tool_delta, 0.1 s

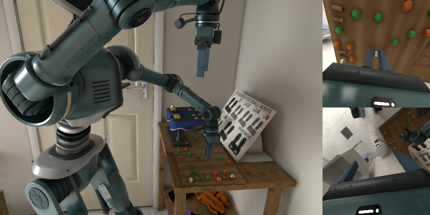R 128 96 655, 0 100 0, 28 0 96, 110. L 230 528 882, 0 100 -1, -6 1 100, 17. Base. Camera 583, 1 32 95, 100 -2 0

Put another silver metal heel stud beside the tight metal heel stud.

R500500500 L509527462500500490483 B500500500
